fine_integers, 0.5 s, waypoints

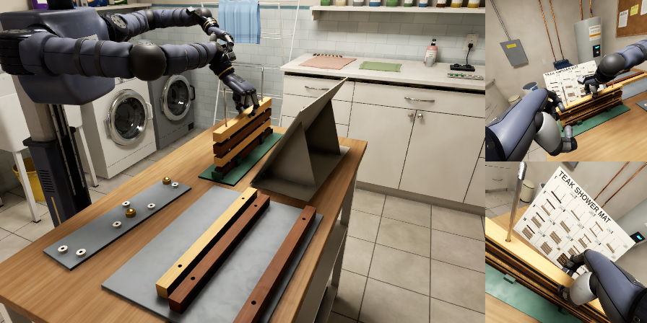R 601 76 160, 2 0 -100, 96 -27 2, 22, tips 15 32 124, 23 69 125, 6 69 125, -9 41 59, -21 39 54. L 470 298 303, 6 -52 -85, -91 33 -26, 19, tips 17 -23 106, 17 -71 107, 7 -44 74, -10 -40 66, -21 -39 59. Base. Camera 785 -1032 550, -15 88 -46, 99 17 -1
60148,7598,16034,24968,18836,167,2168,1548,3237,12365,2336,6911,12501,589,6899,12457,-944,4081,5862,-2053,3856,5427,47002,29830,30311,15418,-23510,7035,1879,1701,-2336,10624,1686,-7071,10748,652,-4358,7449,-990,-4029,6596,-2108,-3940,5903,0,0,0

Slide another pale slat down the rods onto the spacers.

60148,7598,15834,24974,18823,171,672,1649,4340,12063,2236,6312,12400,589,6300,12355,-964,4017,5864,-2053,3756,5427,46913,29865,30390,15363,-23502,7003,1992,1672,-2262,10604,1711,-7101,10787,654,-4361,7374,-988,-4000,6528,-2079,-3942,5918,0,-5,-2
